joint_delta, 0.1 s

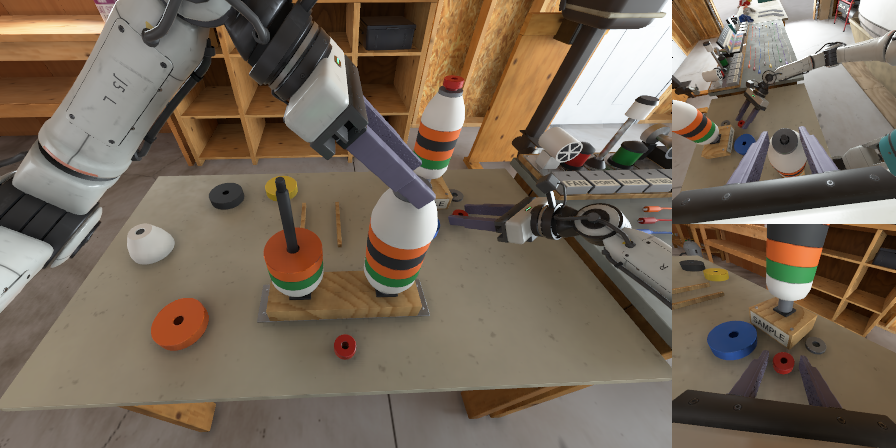R joints 33 56 -38 81 -82 37 -44, 629 -321 22, 67 50 -56, 60 -80 0, 56. L joints 77 17 -48 104 -88 84 -7, 407 -93 300, 1 -72 -70, -100 -1 0, 55. Torso joints 280. Base. Head 0 46. Camera 150 0 489, 69 0 -72, 0 -100 0

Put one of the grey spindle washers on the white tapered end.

R499499500499501500498468 L499500500500500500500513
